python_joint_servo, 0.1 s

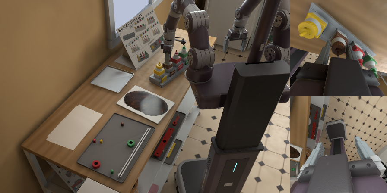R joints -18 12 12 128 0 28 18, 335 -100 262, 0 0 -100, 0 -100 0, 94. L joints 9 34 36 81 1 28 58, 468 253 128, 0 -1 -100, 93 -38 1, 47. Torso joints 878. Base. Camera -969 575 1165, 73 -9 -68, -12 -99 0
right.servo_j([-0.311, 0.208, 0.207, 2.232, -0.002, 0.495, 0.313])
right.gripper.move(0.094)
left.servo_j([0.162, 0.602, 0.620, 1.421, 0.021, 0.497, 1.006])
left.gripper.move(0.047)
torso.move(0.878)
base.move(0.000, 0.000, 0.000)

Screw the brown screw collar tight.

left.servo_j([0.161, 0.602, 0.619, 1.422, 0.021, 0.497, 1.094])
left.gripper.move(0.007)
